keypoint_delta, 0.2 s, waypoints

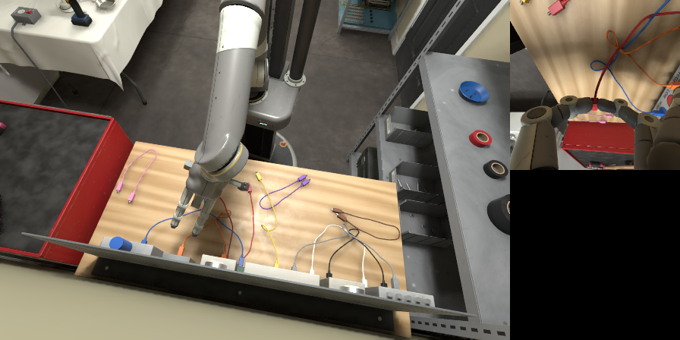R -132 688 295, -29 94 15, -30 6 -95, 6, tips 0 -16 157, 30 127 155, 0 13 160, -30 125 156. Base. Camera 1666, 3 89 46, 100 -3 0

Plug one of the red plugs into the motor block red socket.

R486494504490503474504502483t500521486i500500500m500467475r500501499 B500500500
